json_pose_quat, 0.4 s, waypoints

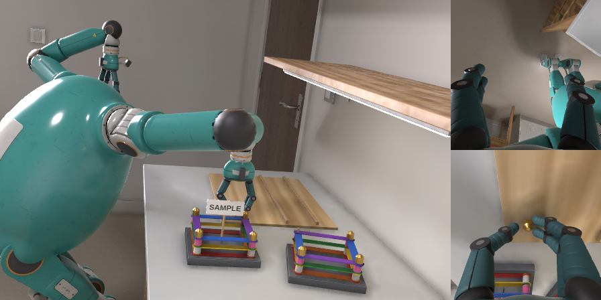R 365 -326 30, 0 0 -100, 91 -41 0, 22, tips 0 -20 146, 12 19 147, -12 19 146. L 264 390 236, 0 -1 -100, 0 -100 1, 126, tips 0 75 145, 12 -74 147, -12 -74 147. Base. Camera -450 -1351 537, 58 78 -25, 82 -57 11
{"right": {"position": [0.365, -0.326, 0.030], "rotation": [0.001, 0.841, 0.542, -0.001], "gripper": 0.022, "thumb": [0.000, -0.020, 0.146], "index": [0.012, 0.019, 0.147], "middle": [-0.012, 0.019, 0.146]}, "left": {"position": [0.264, 0.390, 0.236], "rotation": [0.005, 1.000, -0.001, -0.001], "gripper": 0.126, "thumb": [0.000, 0.075, 0.145], "index": [0.012, -0.074, 0.147], "middle": [-0.012, -0.074, 0.147]}, "base": [0.000, 0.000, 0.000]}

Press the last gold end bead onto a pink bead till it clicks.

{"right": {"position": [0.365, -0.326, 0.028], "rotation": [0.004, 0.843, 0.538, -0.003], "gripper": 0.016, "thumb": [0.000, -0.015, 0.146], "index": [0.012, 0.013, 0.147], "middle": [-0.012, 0.014, 0.146]}, "left": {"position": [0.265, 0.390, 0.236], "rotation": [0.000, 1.000, 0.000, 0.000]}}
